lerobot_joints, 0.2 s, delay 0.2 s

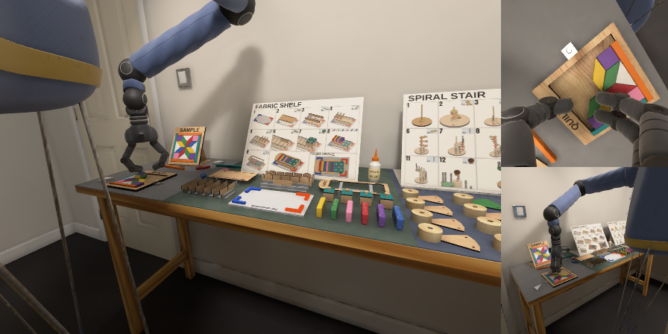R joints 89 18 -117 112 -64 -11 67, 596 4 37, 0 0 -100, -41 91 0, 33, tips 0 -29 159, 15 26 160, -15 26 160. Torso joints 785. Camera -227 -426 254, 96 4 -26, 2 -100 -5
{"j1.pos": 89.1, "j2.pos": 18.1, "j3.pos": -117.5, "j4.pos": 111.8, "j5.pos": -64.2, "j6.pos": -11.3, "j7.pos": 67.4, "grip.pos": 21, "thumb_x.pos": 0.0, "thumb_y.pos": -28.7, "thumb_z.pos": 159.2, "index_x.pos": 15.2, "index_y.pos": 26.4, "index_z.pos": 160.1, "middle_x.pos": -15.2, "middle_y.pos": 26.5, "middle_z.pos": 160.3, "t1.pos": 785.5}

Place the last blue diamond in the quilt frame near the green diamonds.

{"j1.pos": 92.7, "j2.pos": 28.0, "j3.pos": -121.2, "j4.pos": 117.5, "j5.pos": -62.1, "j6.pos": -11.6, "j7.pos": 48.3, "grip.pos": 28, "thumb_x.pos": 0.0, "thumb_y.pos": -33.3, "thumb_z.pos": 158.8, "index_x.pos": 15.2, "index_y.pos": 31.6, "index_z.pos": 160.1, "middle_x.pos": -15.2, "middle_y.pos": 31.6, "middle_z.pos": 160.3, "t1.pos": 782.3}
